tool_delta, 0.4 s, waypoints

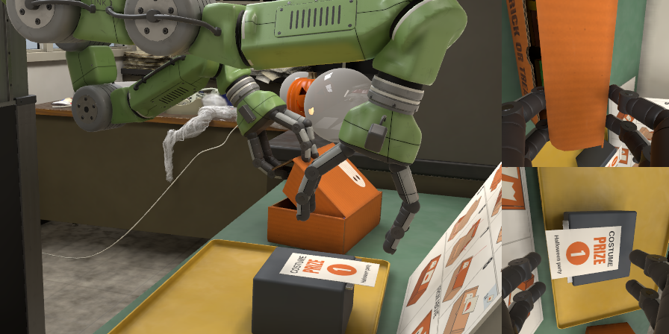R 127 227 732, -25 97 7, -93 -26 26, 92, tips 18 -54 147, 18 54 147, -18 54 147, -18 -54 147. L 89 233 1097, 61 73 -32, 64 -69 -34, 37, tips 19 29 146, 18 -24 145, -18 -25 145, -18 29 146. Base. Camera 369, 1 22 98, 100 -3 0

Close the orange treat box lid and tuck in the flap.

R500500500500500500501t500500500i500500500m500500500r500500500 L500504491545500500487t500493499i500509498m500506499r500488497 B500500500
